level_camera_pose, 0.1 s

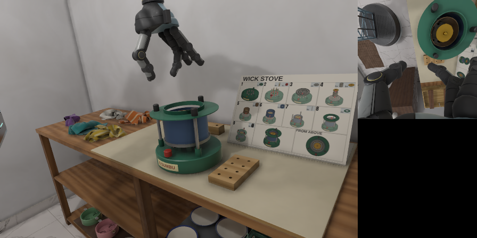R -54 53 686, 0 100 -1, 80 0 60, 53, tips 0 -39 176, 30 124 157, 0 37 178, -30 122 160. Camera 419, -3 28 96, 99 12 0
R486513421500600499580500560053t500500500i500500500m500500500r500500500

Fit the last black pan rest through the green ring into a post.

done
